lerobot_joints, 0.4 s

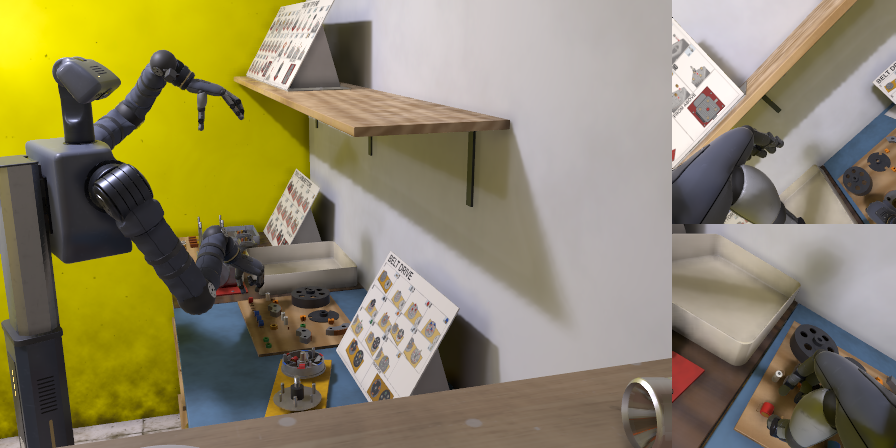R joints 27 1 -53 90 -9 -84 75, 528 49 858, 6 19 -98, 95 -31 0, 14, tips 15 26 124, 16 67 126, 6 43 74, -10 41 66, -21 39 60. L joints 110 37 -60 113 80 -92 48, 470 71 1373, 25 -6 -97, -85 46 -24, 96, tips 15 12 123, 21 -106 124, 4 -106 125, -13 -107 122, -28 -104 102. Torso joints 770. Camera -460 -1789 1609, 56 79 -26, 81 -58 -1
{"right_j1.pos": 27.4, "right_j2.pos": 1.3, "right_j3.pos": -52.7, "right_j4.pos": 89.9, "right_j5.pos": -9.3, "right_j6.pos": -83.7, "right_j7.pos": 75.0, "right_grip.pos": 15, "right_thumb_x.pos": 15.0, "right_thumb_y.pos": 26.0, "right_thumb_z.pos": 124.5, "right_index_x.pos": 15.5, "right_index_y.pos": 67.5, "right_index_z.pos": 125.8, "right_middle_x.pos": 6.5, "right_middle_y.pos": 43.1, "right_middle_z.pos": 74.0, "right_ring_x.pos": -9.7, "right_ring_y.pos": 40.5, "right_ring_z.pos": 65.7, "right_little_x.pos": -21.5, "right_little_y.pos": 38.7, "right_little_z.pos": 60.0, "left_j1.pos": 110.2, "left_j2.pos": 36.5, "left_j3.pos": -59.7, "left_j4.pos": 112.8, "left_j5.pos": 80.1, "left_j6.pos": -91.9, "left_j7.pos": 48.0, "left_grip.pos": 100, "left_thumb_x.pos": 15.1, "left_thumb_y.pos": 12.0, "left_thumb_z.pos": 123.1, "left_index_x.pos": 21.1, "left_index_y.pos": -105.7, "left_index_z.pos": 124.2, "left_middle_x.pos": 4.0, "left_middle_y.pos": -106.3, "left_middle_z.pos": 125.3, "left_ring_x.pos": -12.5, "left_ring_y.pos": -106.9, "left_ring_z.pos": 121.6, "left_little_x.pos": -28.2, "left_little_y.pos": -104.4, "left_little_z.pos": 102.2, "t1.pos": 769.7}

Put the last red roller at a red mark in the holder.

{"right_j1.pos": 26.5, "right_j2.pos": -0.2, "right_j3.pos": -53.1, "right_j4.pos": 85.8, "right_j5.pos": -11.7, "right_j6.pos": -81.4, "right_j7.pos": 77.7, "right_grip.pos": 15, "right_thumb_x.pos": 15.5, "right_thumb_y.pos": 25.4, "right_thumb_z.pos": 124.5, "right_index_x.pos": 15.5, "right_index_y.pos": 67.2, "right_index_z.pos": 125.8, "right_middle_x.pos": 6.4, "right_middle_y.pos": 43.2, "right_middle_z.pos": 74.2, "right_ring_x.pos": -9.7, "right_ring_y.pos": 40.6, "right_ring_z.pos": 65.7, "right_little_x.pos": -21.3, "right_little_y.pos": 38.6, "right_little_z.pos": 60.1, "left_j1.pos": 110.2, "left_j2.pos": 36.6, "left_j3.pos": -59.7, "left_j4.pos": 112.8, "left_j5.pos": 80.1, "left_j6.pos": -91.9, "left_j7.pos": 47.9, "left_grip.pos": 100, "left_thumb_x.pos": 15.1, "left_thumb_y.pos": 12.0, "left_thumb_z.pos": 123.1, "left_index_x.pos": 21.1, "left_index_y.pos": -105.7, "left_index_z.pos": 124.2, "left_middle_x.pos": 4.0, "left_middle_y.pos": -106.3, "left_middle_z.pos": 125.3, "left_ring_x.pos": -12.5, "left_ring_y.pos": -106.9, "left_ring_z.pos": 121.6, "left_little_x.pos": -28.2, "left_little_y.pos": -104.4, "left_little_z.pos": 102.2, "t1.pos": 769.7}
